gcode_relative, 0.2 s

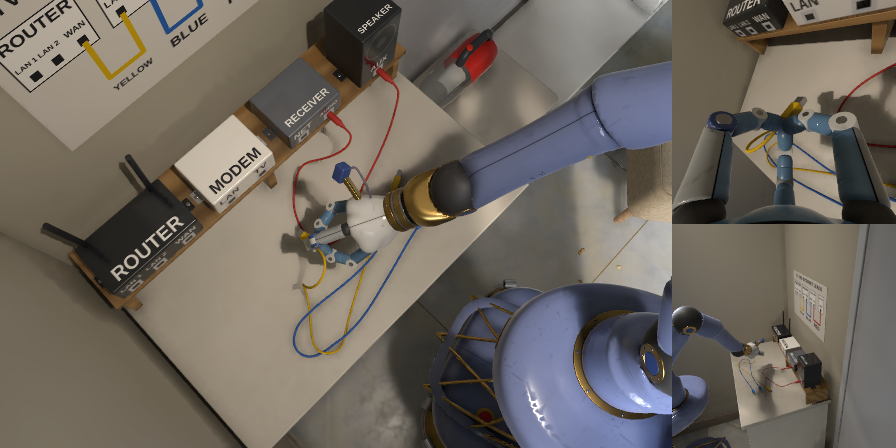R 558 83 130, 61 53 -59, -27 -56 -78, 1, tips 0 -9 133, 5 3 129, -8 6 133. Camera 408 256 996, 15 -24 -96, -86 -51 -1

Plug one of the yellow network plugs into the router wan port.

G91 G1 X23.0 Y35.1 Z-2.0 A5.8 B-10.5 C0.1 S0.0
